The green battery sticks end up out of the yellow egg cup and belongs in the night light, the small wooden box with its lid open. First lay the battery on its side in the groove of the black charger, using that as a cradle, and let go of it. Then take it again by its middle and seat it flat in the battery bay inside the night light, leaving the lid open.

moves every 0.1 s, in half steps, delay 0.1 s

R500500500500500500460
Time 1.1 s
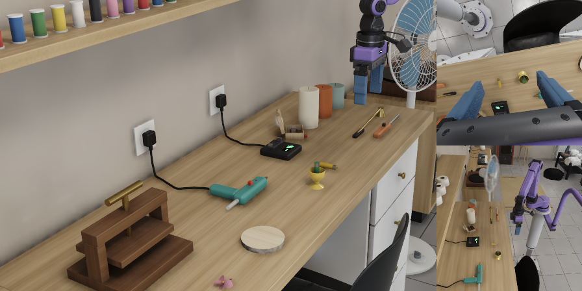C522 R589618603500600500444500417094e644531629

R493510495502494496460
R482522490506486492460
R479528489509480489469
R482524490511474485500
R486518492511470483500
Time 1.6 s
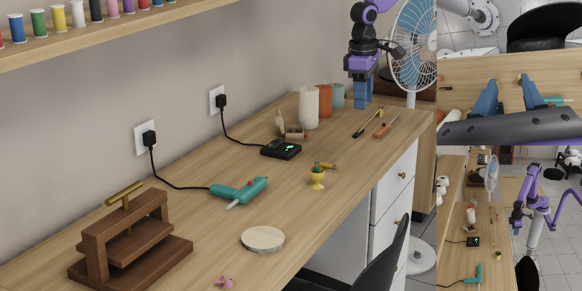C522 R586623601507600505455508411042e637533625

R488516493513468484500
R488516493513470484500
R488518493511470483500
R488518493511470483500
R488516493513470484500
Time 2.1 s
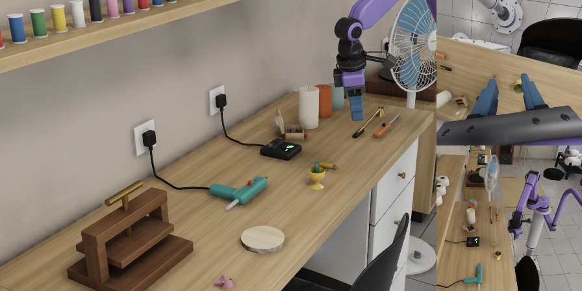C522 R583628599519596521485524404042e625540616

R488516493513470484500
R487516495511470483500
R489516495511470483500
R489516495513470484500
R488518493514468482500
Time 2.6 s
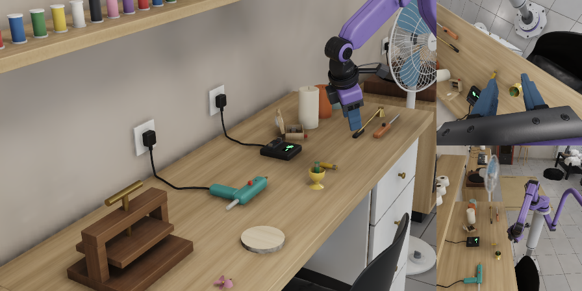C522 R579632598526589538517535408042e617549607

R488518493514470482500
R490516493511470483500
R489516495511470483500
R487518495511470483500
R487518495513470484500
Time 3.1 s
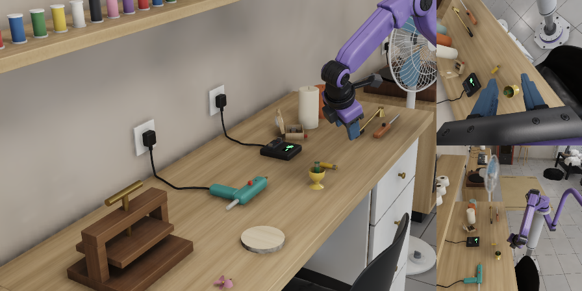C522 R576637596526579556549540422042e611559598

R489516495513470484500
R489516495511470483500
R489518495511470483500
R489518495513468484500
R489518495513468484500
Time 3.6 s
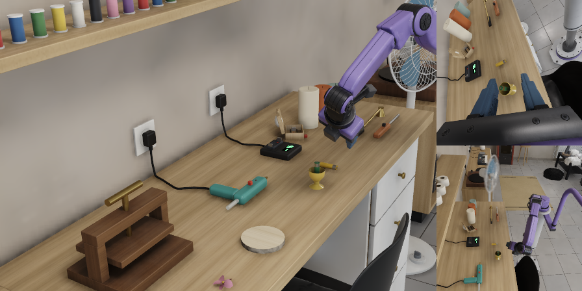C522 R573642595518566573577537448042e609570588

R489518495511470483500
R488518497511470483500
R488518497511470483500
R489518495511470483500
R490518498513470484500
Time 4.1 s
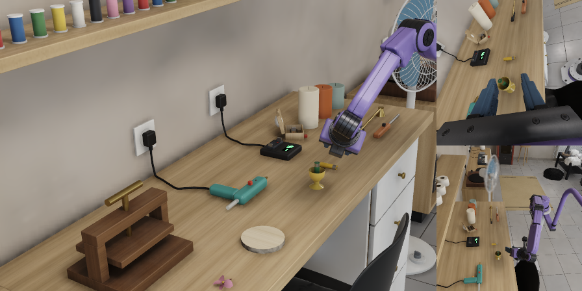C522 R570646594507556583592528473042e609575583

R490518498513468484500
R490518498511470483500
R489518500511470483500
R489518500513470484500
R490520502513470484500
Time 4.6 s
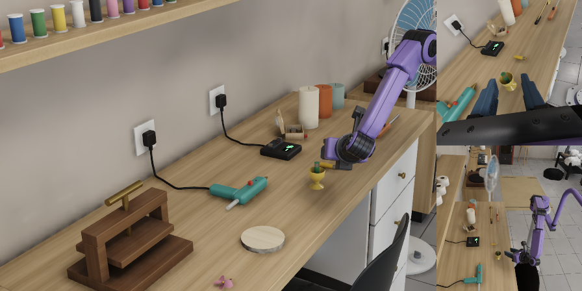C522 R567651593490546588599514504042e610581578

R490524502511470483500
R490530509509474484500
R491536516507482490500
R493528517505490493500
R497512507
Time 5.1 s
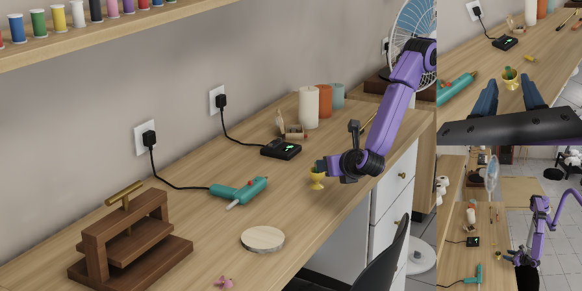C522 R564659596475540588596500527042e610585576

R499502502500498500500
R500500500
hold
R493510523
R480526559
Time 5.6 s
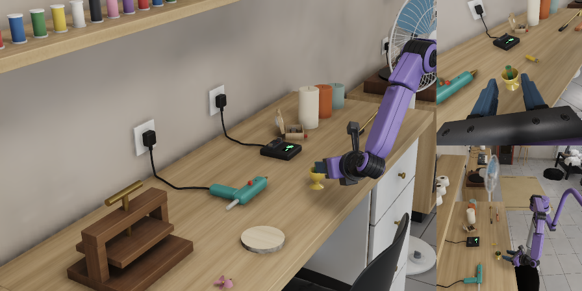C522 R564660596474540588596499529042e610586577

R477528571
R485522552499500502500
R493512527
R498504510
hold
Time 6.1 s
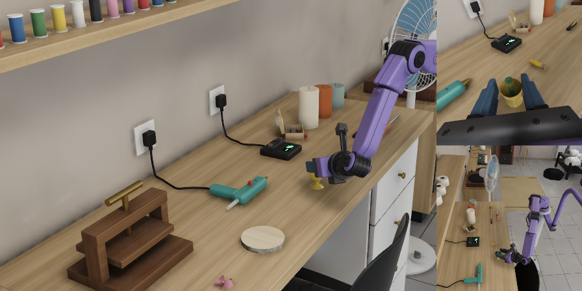C522 R560666610474540588596500528042e605588584

R500500500500500500460
R500500500500500500460
R500500500500500500460
hold
R500500500500500500463
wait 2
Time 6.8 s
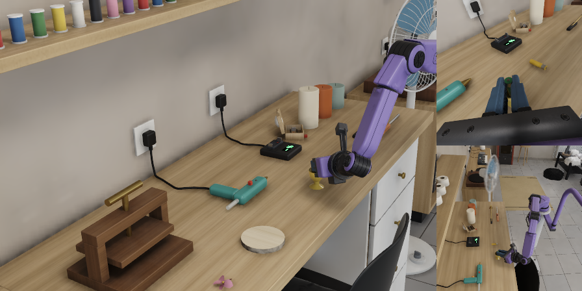C522 R560666610474540588596500528013e605588584

hold
R500478500500502500500
R498454504497502501500
R494446519488506502500
R488450538477512503500
R484466548470516505500
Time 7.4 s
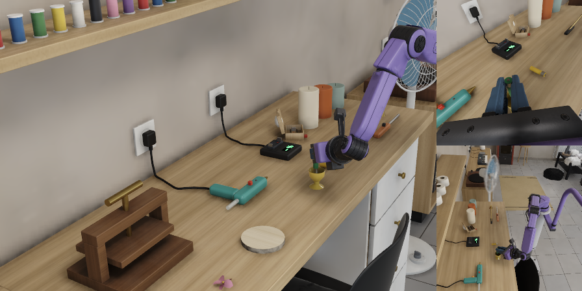C522 R559657612476545586597503525013e606580587

R485482550467518506500
R485492550465518505500
R485498552465516505500
R485502552465516505500
R485504552465518505500
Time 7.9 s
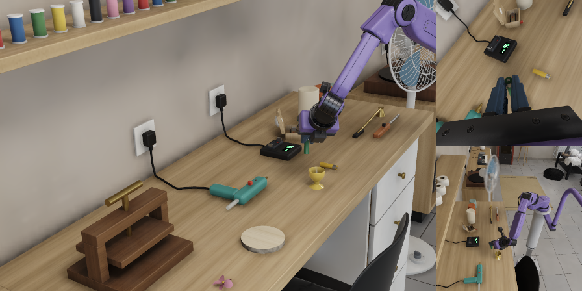C522 R555653626486569571599513507013e605566605

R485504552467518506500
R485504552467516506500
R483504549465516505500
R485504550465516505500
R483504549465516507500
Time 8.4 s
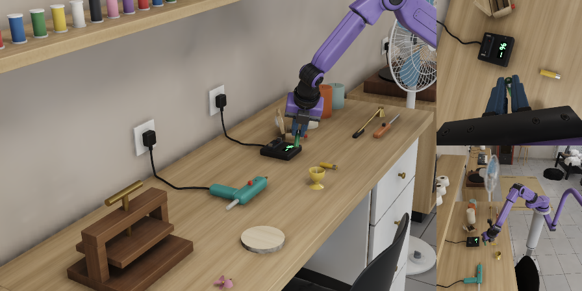C522 R550654640492588546598516485013e604560624

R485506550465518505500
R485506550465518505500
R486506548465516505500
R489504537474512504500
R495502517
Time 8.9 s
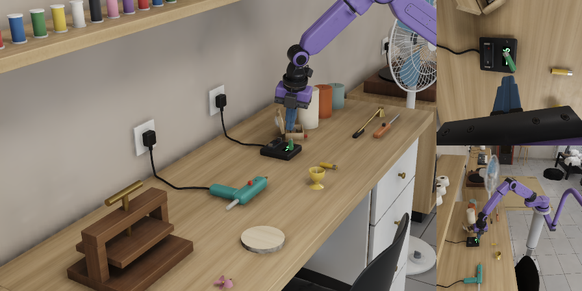C522 R546656655493599515593512464000e604559645

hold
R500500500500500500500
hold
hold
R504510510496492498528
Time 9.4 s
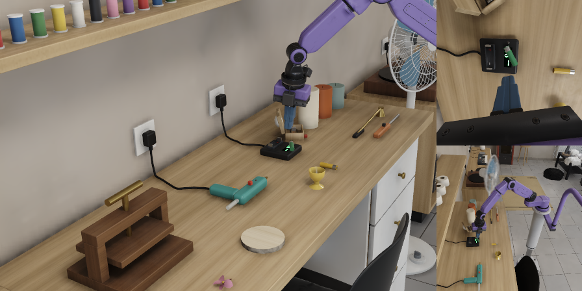C522 R546656655492599514592512464000e604559646

R510520524493484495500
R512526529490480492500
R509526525490476492500
R510530524488474493500
R509532519488474493500
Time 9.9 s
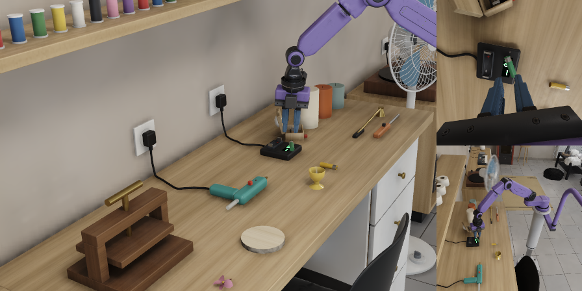C522 R548661661496600506598505480028e603562652

R505534513492480494500
R501532507495488496500
R500520504499494497500
R502506501
hold
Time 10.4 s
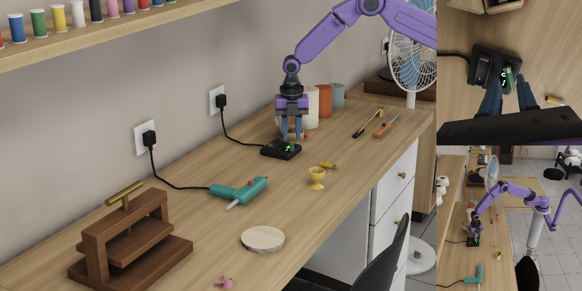C522 R549669664500600500600500493028e601568657

hold
R500514500
R500526500
R497526501
R497518501
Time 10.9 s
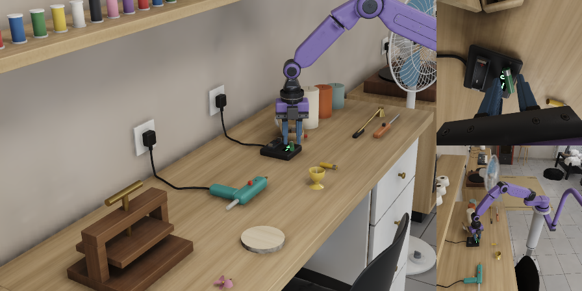C522 R549672663500600500600500493028e600570657

R500510500
hold
hold
R500500500500500500472
hold
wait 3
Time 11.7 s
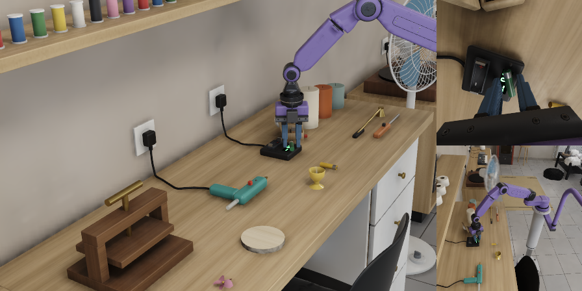C522 R549674664500600500600500493028e599572657

hold
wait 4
R499484502500504500500
R497468503503512499500
R489468506505522498500
R484478508508530497500
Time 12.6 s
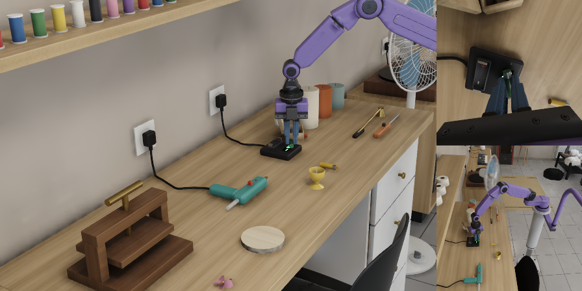C522 R549671664501600501599500489013e600570656

R479486513510534498500
R475492513510536498500
R474498515510536496500
R474500515510534498500
R473502517507528499500
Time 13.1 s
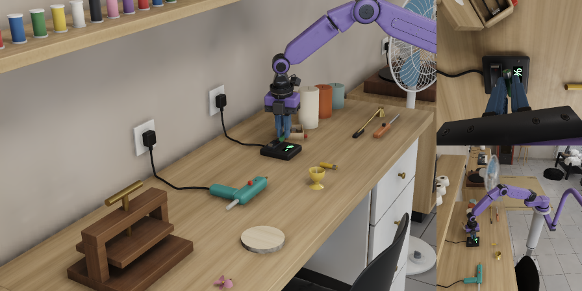C522 R542667668506599509589499455013e596576654

R471502516505520498500
R481502509504510500500
hold
R500500500500500500500
hold
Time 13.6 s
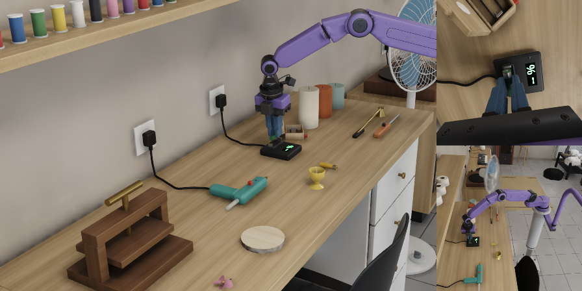C522 R538668670508599512583501444013e594582654

hold
R499508497
R499514497
R497514497
R497512497497500501500
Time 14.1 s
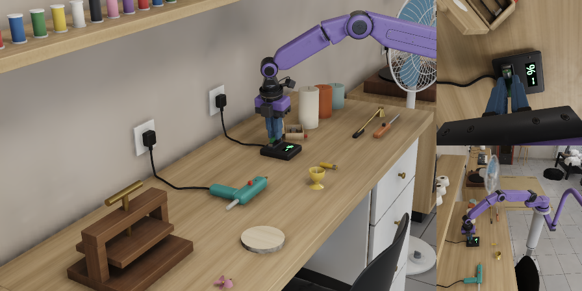C522 R538669670508599512583500444013e593583654

R498510495491500507500
R500508500482500512500
R500510500482500512500
R500512500488500508500
R501516498
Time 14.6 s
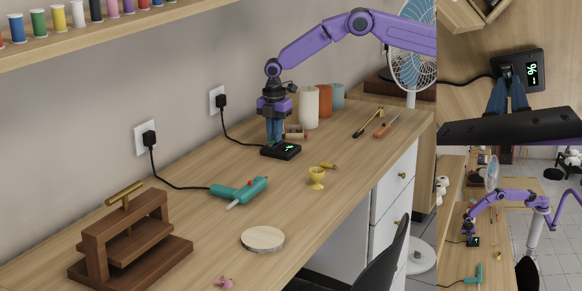C522 R537672669500600500583500444013e595581658

R503520499
hold
hold
hold
R503518497498500499500
R505522498
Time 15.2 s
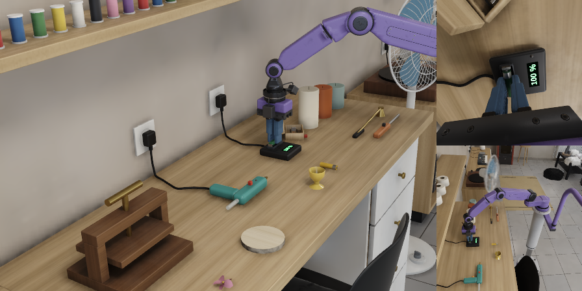C522 R537673669499600500583500444013e595582658

hold
hold
R503512497
R503506499501500498510
R501504498501500498509
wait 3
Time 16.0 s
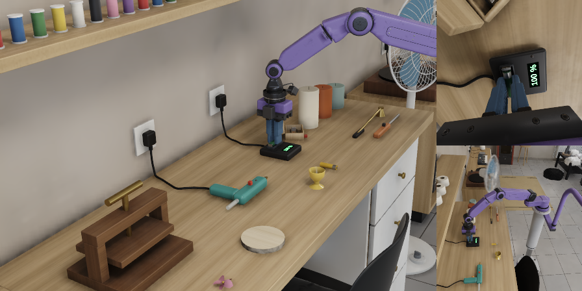C522 R537673669499600499583500444018e595582659

hold
R502496501
R502482501
R500468500
R500476500
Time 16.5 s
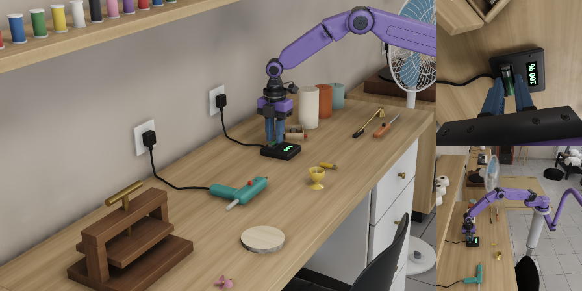C522 R537671669499600500583500444022e595581658

hold
hold
R499510502
R499520502
R499520502
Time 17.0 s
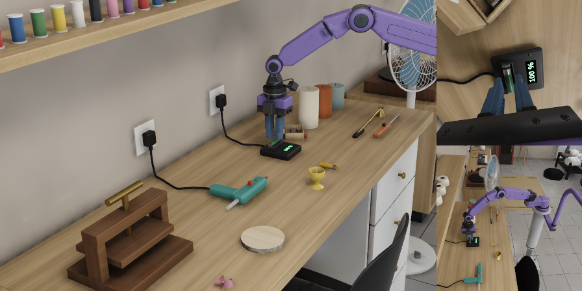C522 R537670669500600500583500444022e595580658

R497514501
R498510499
R500504500
hold
R500500500501500498478
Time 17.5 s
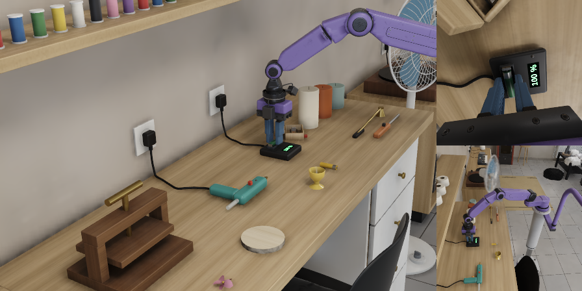C522 R537673670500600500583500444022e595582659

R500500500
hold
hold
hold
hold
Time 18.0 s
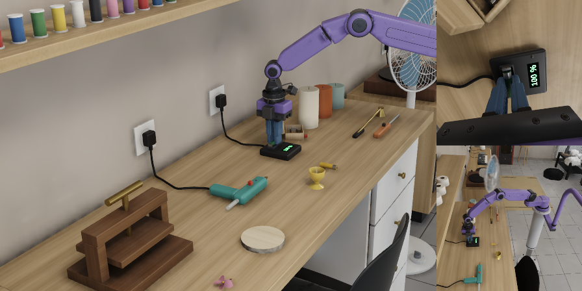C522 R537673670500600500583500444013e594583658

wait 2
R500496500
R500490500
R500486500
R500486500
R500484500
R500482500
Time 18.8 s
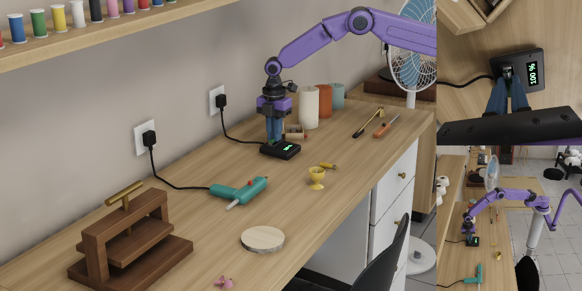C522 R537671670500600500583500444013e595581658

R500488500
hold
hold
R515492517502496501500
R530484537503490499500
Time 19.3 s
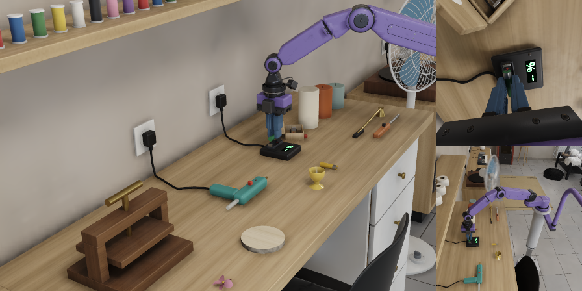C522 R537668670500600500583500445013e595580658

R537484550505480498500
R539490556508472497500
R541494558510468496500
R539498562510468496500
R539500562510468498500
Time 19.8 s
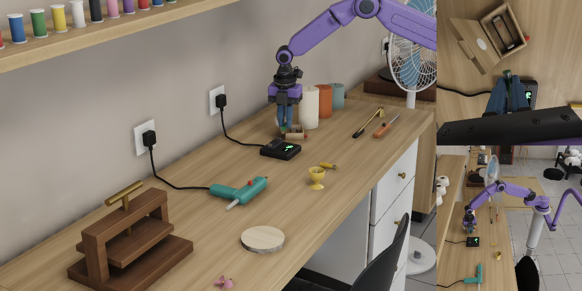C522 R548665684502600507594501465013e601572665

R538502564508470497500
R533510562508472497500
R526520557508474497500
R512532540505482498500
R499536523
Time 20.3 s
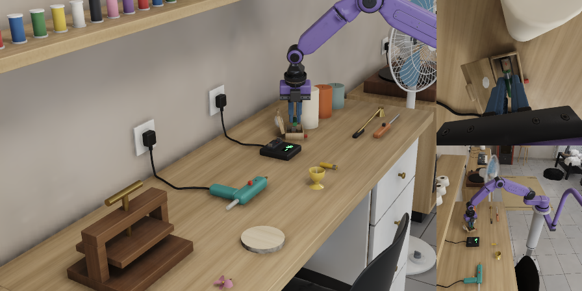C522 R556670701501599515600500492013e605571674

R495524511502498501500
R497508503502500501500
hold
hold
R499506497
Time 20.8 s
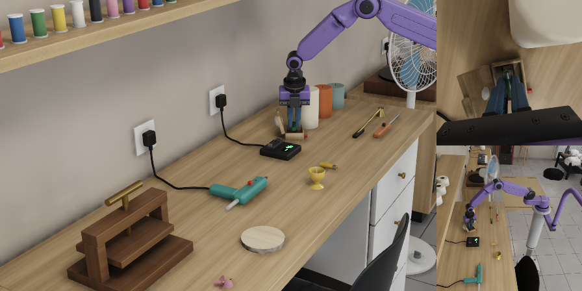C522 R556673703501599516600500493013e604574675

R500510496
R500512496
R500512496498500499500
R500510496487500501500
R501506498478500501500
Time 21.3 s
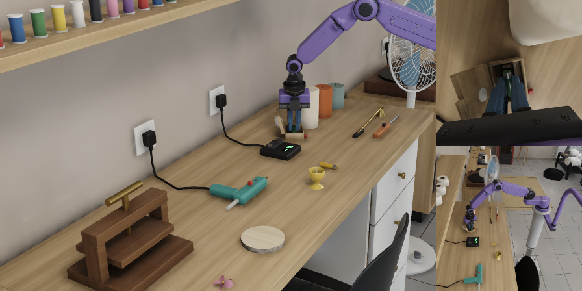C522 R555676702501599514600500493013e603576675

R502510501480500502500
R501516498487500501500
R501524498
R503532497
R505530498500500500500
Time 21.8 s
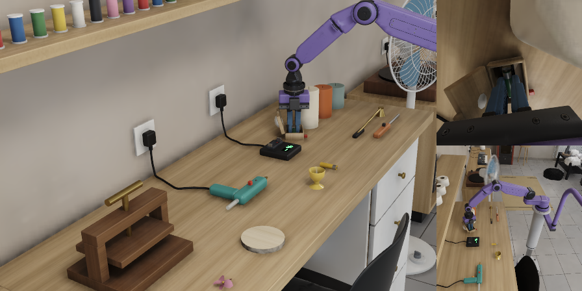C522 R555679702500600501600500492013e604580680

R505520498
R505512498
R503504499
R503502499
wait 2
R502502501498500499510
R502502501498500499508
hold
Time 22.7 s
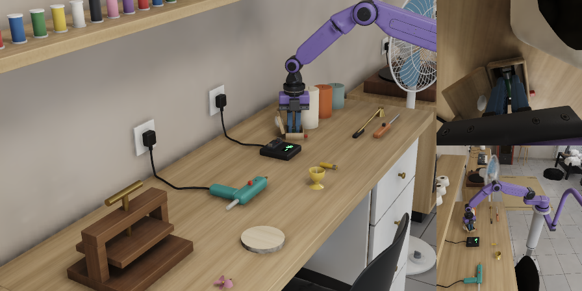C522 R555679702500600501600500493013e604580680

hold
hold
hold
R500494500
R500482500
R500458500
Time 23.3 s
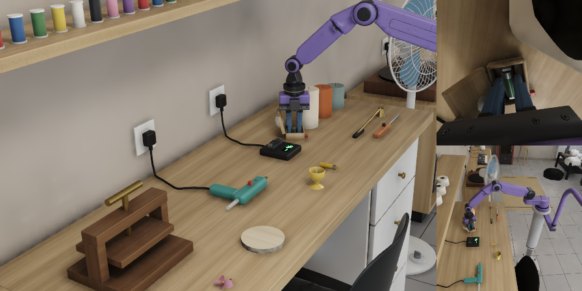C522 R556678702500600500600500492021e604580680

R504430500
R513410499502500501540
R525402497500500500540
R529408497500500500540
R531424498501500498540
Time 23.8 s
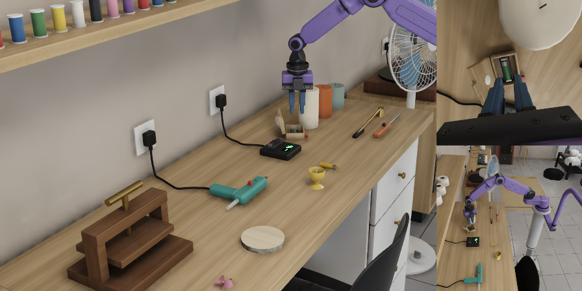C522 R559659701500600501600501492021e610565678

R525450497501500498540
R513478501498500499533
hold
hold
hold
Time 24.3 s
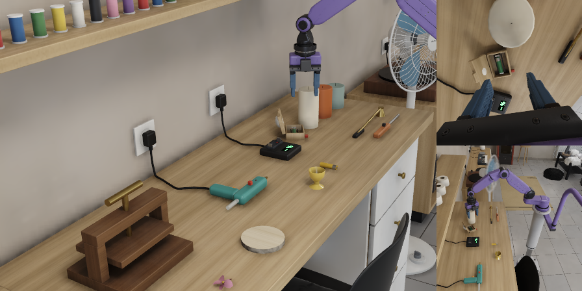C522 R564647701500600501600500493072e617556677

hold
hold
hold
hold
hold
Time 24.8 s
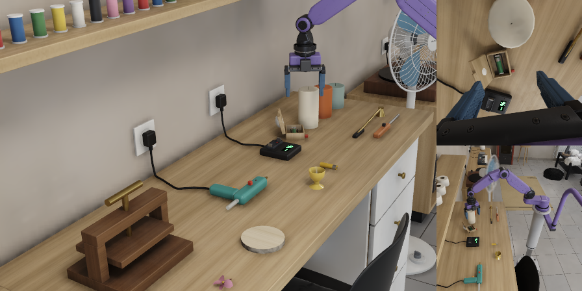C522 R564647701500600501600500493094e617556677

hold
hold
hold
